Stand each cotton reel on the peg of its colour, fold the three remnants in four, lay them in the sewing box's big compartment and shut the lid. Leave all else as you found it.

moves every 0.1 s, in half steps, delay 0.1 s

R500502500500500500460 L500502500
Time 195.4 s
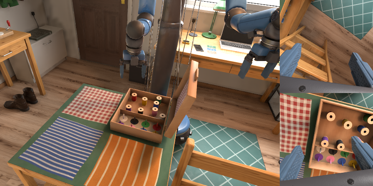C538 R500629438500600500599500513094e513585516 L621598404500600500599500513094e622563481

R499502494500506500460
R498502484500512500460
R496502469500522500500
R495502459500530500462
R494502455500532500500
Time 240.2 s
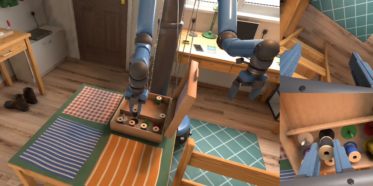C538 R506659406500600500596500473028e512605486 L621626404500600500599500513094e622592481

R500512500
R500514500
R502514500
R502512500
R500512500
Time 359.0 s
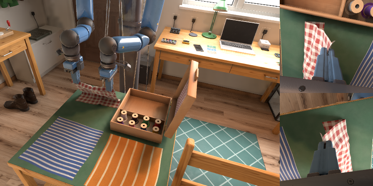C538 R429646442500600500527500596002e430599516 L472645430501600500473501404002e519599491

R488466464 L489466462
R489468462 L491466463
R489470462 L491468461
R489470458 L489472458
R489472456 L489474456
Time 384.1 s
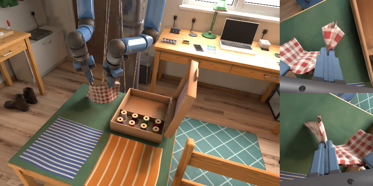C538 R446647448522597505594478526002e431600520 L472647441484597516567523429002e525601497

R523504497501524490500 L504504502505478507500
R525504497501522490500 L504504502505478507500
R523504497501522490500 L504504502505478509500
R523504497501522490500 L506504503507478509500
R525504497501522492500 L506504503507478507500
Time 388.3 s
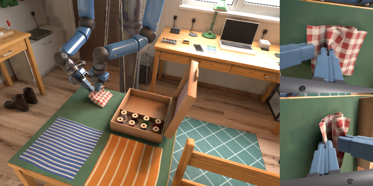C538 R444667454566573484572432486002e427602534 L452665452485599507593516467002e521601500

R479516503499500492500 L477514503499500492500
R477516503497500492500 L479514503497500492500
R477516503497500492500 L479512503497500492500
R479516503499500492500 L477514503499500492500
R481516504499500494500 L479512503499500492500
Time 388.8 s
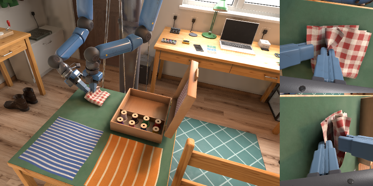C538 R437671456573566482565425488002e425602532 L444668454494600505594507467002e514599497

R488510500 L488508500
R496506499500500498500
hold
hold
hold
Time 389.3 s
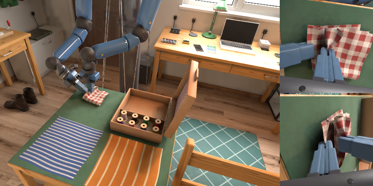C538 R434673457575564482563423489002e424601530 L442669455497600504594504467002e511598495

hold
R502504496500500500514
hold
hold
hold
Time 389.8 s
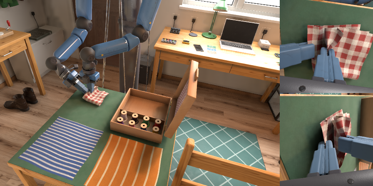C538 R435673457575564482563423489009e424601530 L442669455497600504594504467002e511598495

hold
hold
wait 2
R488498500 L500504500497498496500
R475494505 L496506501495496489500
R469494506 L494506501494496487500
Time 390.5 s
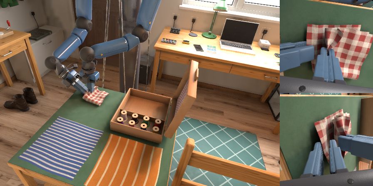C538 R434672457575564482563423489016e424601530 L442670455498600503595503467002e510598495

R469496506 L494504501493496489500
R471496504 L496504501493494489500
R473494505502500502500 L496504499495494489500
R471490506503500504500 L494506501496498487500
R469486508505502507500 L494508503496500485500
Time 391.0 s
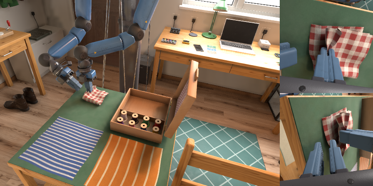C538 R425670460575564482563423489016e423601530 L440670456510600497596490472002e505596494

R467486508505504509500 L492506503496500485500
R467486506505504509500 L491506505496500485500
R467484506505504509500 L492506503496500483500
R467484506505504511500 L492504503496500483500
R467486506505504509500 L492504503496500485500
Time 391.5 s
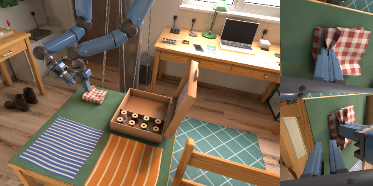C538 R414665463568571482569429483016e423601532 L437672458526596493593473473002e495592492

R469488506505504509500 L494504503498500488500
R481494504 L496502501499500492500
R496500499
hold
hold
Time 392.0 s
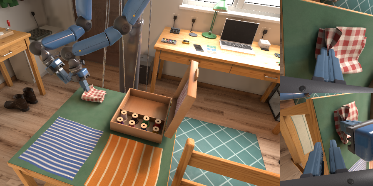C538 R409662464564575482572433480016e423602533 L435672459534594491590465474002e486587491

hold
hold
R501502496
L504500501
hold
hold
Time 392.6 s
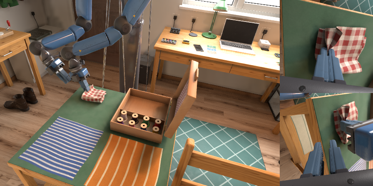C538 R409662464564575482572433480016e423602533 L436672459534594491590465474002e487587491

hold
L502502496500500500518
hold
hold
L502502498
hold
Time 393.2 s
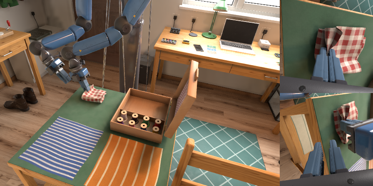C538 R409662464564575482572433480016e423602533 L436672459534594491590465474012e487587491

hold
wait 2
R495496491497492508500 L496498499500500502500
R490488485494484515500 L492494501501498504500
R486486482492482519500 L490494501501498504500
R486488482492482519500 L490494499501500504500
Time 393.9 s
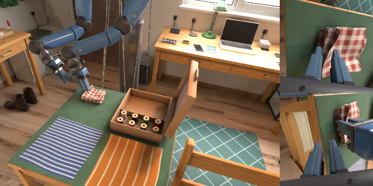C538 R408660463561578484576437486016e423601532 L434671459532594491591467474020e487587491

R486488482492482517500 L490494501
R486488482492480517500 L490492501501500504500
R485492478492478519500 L492486499501500508500
R485494472493474523500 L496480498503500510500
R488494470495474524500 L498478498505500511500
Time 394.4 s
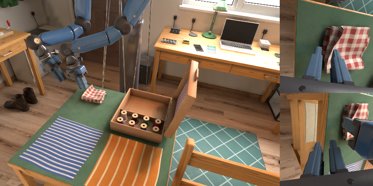C538 R403657458549586487587451506016e422601529 L431668460528596491592471474020e488588492

R488496470495474524500 L498478498505500511500
R486496470493472523500 L498480498505498511500
R485496472493474521500 L496480498503500510500
R492498483496486514500 L498488498501500506500
R499500492499496506500 L501498496502500502500
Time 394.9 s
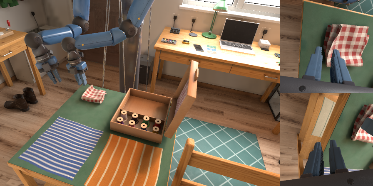C538 R399654451532594492591472532016e420600524 L430661460517598495595482473020e494592493

L502504496
R501504496
hold
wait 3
R502502498 L502502498
hold
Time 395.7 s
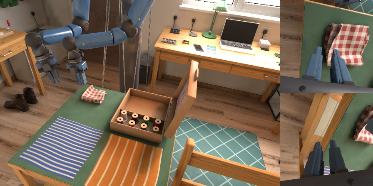C538 R399654450529595492591475534016e420600523 L430661460516599495595483473020e495592493

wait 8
R502502496 L502502498
hold
hold
hold
hold
R505500480501492506504 L511496473502514502500
R509494463500484512500 L520488450503530504500
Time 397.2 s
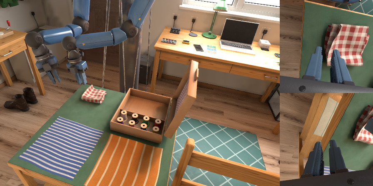C538 R399654450529595492591475534016e421600523 L430660460516599495594483472020e495592493

R510492455500482514500 L523486442505534507500
R510494455502482514500 L521486442505534507500
R508494455502480512500 L521488444505534505500
R508492455500480512500 L521488444505534505500
R508492457500482514500 L521486444505532507500
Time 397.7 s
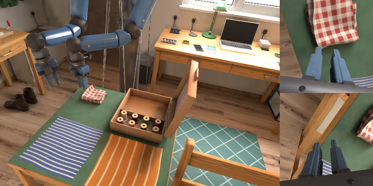C538 R401651440519598497586485549020e420597514 L435656446510599496583490445020e499593489

R508492457500482514500 L521486446505532507500
R508492457500482512500 L523486446503534504500
R510494455502482512500 L523486444503534504500
R510494455502482514500 L521488444505534507500
R508494455500482514500 L521488444505534507500
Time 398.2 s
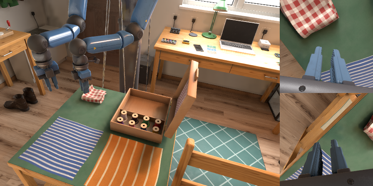C538 R404648427505600500576496565020e421593503 L442651430502600498559497419020e502592483

R513496457499482508500 L521490442504534502500
R523496461500480502500 L517492442500536500500
R525498461500480500500 L517494442500538500500
R525498461500480500500 L520494440500536500500
R525498461500482500500 L520494440500536500500
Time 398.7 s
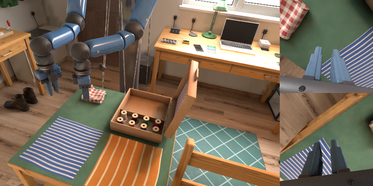C538 R408646418500600500564500577020e422588493 L446648416500600500531500405020e501588474

R525498461500482500500 L520494440500536500500
R525500461500480500500 L518494440498536500500
R525500459500480500500 L517494442498538500500
R525498459500480500500 L518494440500538500500
R523498459500482500500 L518496440500536500500
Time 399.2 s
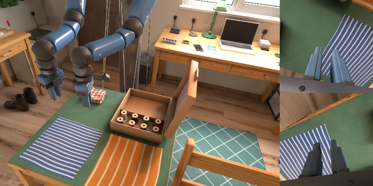C538 R415644407500600500547500588020e425582484 L452645399500600500492500400020e500581463

R523500459500482500500 L518496440500536500500
R523500461500482500500 L517496442500534500500
R515502474500488500500 L511498463500520500500
hold
R501506494 L499504496
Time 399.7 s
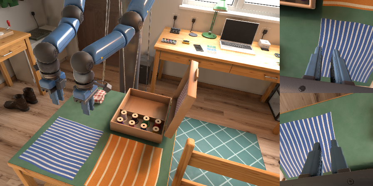C538 R420643400499600500534500594020e427574475 L456643387500600500466500406020e499571452

hold
L499506496
R501514492e487530525 L501514494e490520517
R501528490e487544523 L501528494e490532517
R501542490e487558523 L501542494e490546517
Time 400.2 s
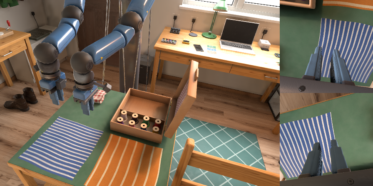C538 R420644400500600500534500594020e427575476 L456644387500600500467500406020e499572452

R501552492e487564523 L499552494500502500500e488550515
R501558494e487564523 L499558494e488548515
R501552492e487562523 L499550494500500500500e488548515
R501548492e487562523 L499546496e490550517
R501544492e489562525 L499544496e490550517
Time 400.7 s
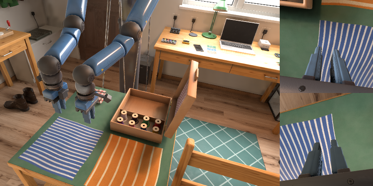C538 R420656400500600500534500594020e427586475 L456656387500600500466500406020e498582451

R501544494e489564525 L501546496e490550517
R501544494e489564525 L501544494e490550515
R501544494e489562523 L499544494e490550515
R501542492e489562523 L499542494e492550517
R501534492e489562523 L499534496e492554517
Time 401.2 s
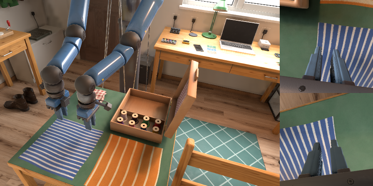C538 R420668400500600500534500594020e427597476 L456668387500600500466500406020e498593451

R501520494e489548523 L501520496e492538517
R501510494
hold
hold
hold
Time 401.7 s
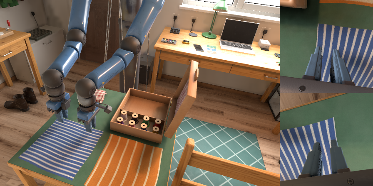C538 R420671400500600500534500594020e427603476 L456671387500600500466500406020e498599452

R501512492 L499512494
R501518492 L499518494
R501520490 L499520494
R501520490500500498500 L499520494
R501518490 L499520494
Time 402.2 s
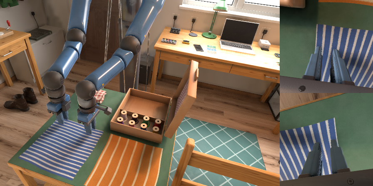C538 R420673400500600500534500594020e427602475 L456673387500600500466500406020e498598451

R499518490 L499520492
R499514492
L499508494
hold
hold
hold
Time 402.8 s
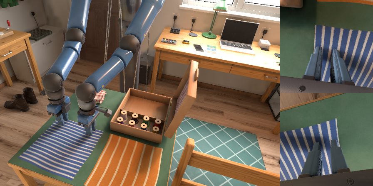C538 R420676399500600500534500594020e426601474 L456676387500600500466500406020e497597450

hold
R501508492 L497508494
L495510491
R501508492
L499506494
hold
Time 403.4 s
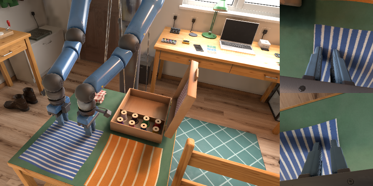C538 R420676399500600500534500594020e426601474 L455676386500600500466500406020e497595449

hold
hold
R501508492 L499508494
R501510492 L499510494
R501512492 L499512494
hold
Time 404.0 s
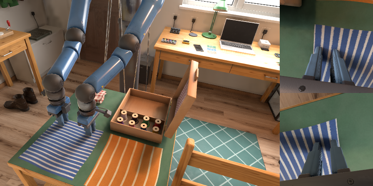C538 R420676399500600500534500594020e426601474 L455677387500600500466500406020e497595449

R501510492 L499512494
hold
hold
hold
R501510494 L501512496
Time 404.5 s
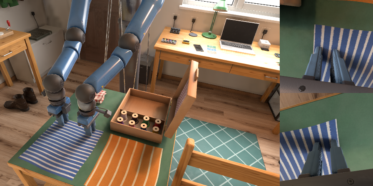C538 R420677399500600500534500594020e426600474 L455677386500600500466500406020e496595449

R504510502 L501512504
R507512511 L504512515
R507512521 L509512525
R511510528 L512512532
R512510530 L512512534
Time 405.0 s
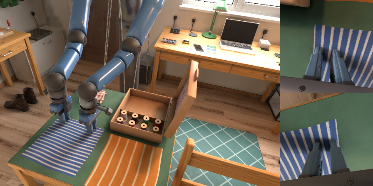C538 R421677403500600499534500594020e427605478 L456677391500600499466499406020e499601454

R510510530 L512512534
R511510528 L512512534
R511510528 L512512534
R510510530 L512514534
R510510530 L514512534
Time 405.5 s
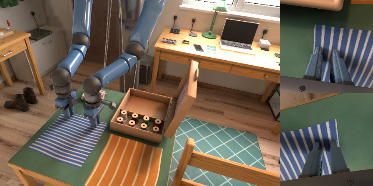C538 R424677412500600499534501594020e428613488 L459677400500600499466499406020e504611464

R510510530 L514512536
R510510530 L512512536
R510510530 L512512534
R510510530 L514512534
R510508530 L514512536
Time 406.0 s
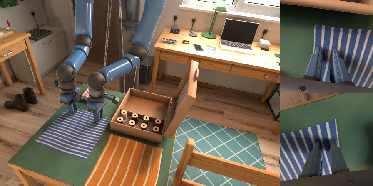C538 R426677419500600499534501594020e429618496 L461677408500600499466499406020e508618472

R511508528 L512512532
R509510521 L511512526
R506510513 L508510519
R503508506
L504510502
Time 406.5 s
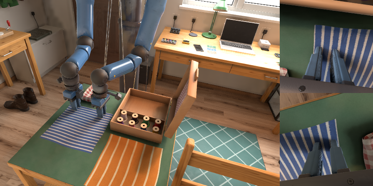C538 R428677426500600499534500594020e430622503 L463677416500600499466499406020e511621479

hold
hold
R501500496 L502502498
R499492494502502500500 L502494496
R499486492 L501488494
R501486492 L499486494502500498500
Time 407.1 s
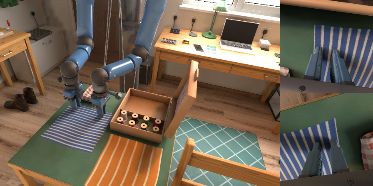C538 R428676426500600500534500594020e430622503 L464676416500600500466500406020e511622479

R501494494
hold
R501504496 L502504498
hold
R501504494500500500540 L501504494500500502540
